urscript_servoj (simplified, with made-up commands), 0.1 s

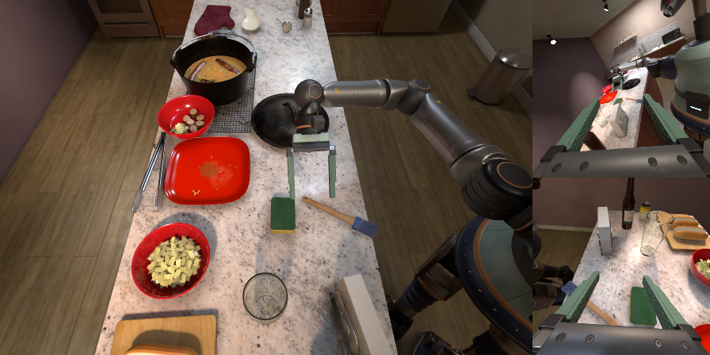R joints 95 124 -82 93 -40 87 -70, 260 -519 1074, 57 58 -59, 70 -72 -4, 80. L joints 66 22 -22 86 -48 90 -61, 392 47 1260, -41 -91 -7, -84 40 -36, 80. Torso joints 332. Camera 581 -348 1655, -40 -40 -83, -69 72 -2
right: servoj([1.6525, 2.1593, -1.4334, 1.6160, -0.6951, 1.5156, -1.2248])
right: rq_move(0)
left: servoj([1.1560, 0.3857, -0.3759, 1.5039, -0.8437, 1.5643, -1.0619])
left: rq_move(0)
set_torso([0.332])

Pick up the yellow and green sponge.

right: servoj([1.6601, 2.1107, -1.5456, 1.5130, -0.7218, 1.4596, -1.3423])
left: servoj([1.1560, 0.3853, -0.3760, 1.5030, -0.8433, 1.5649, -1.0624])
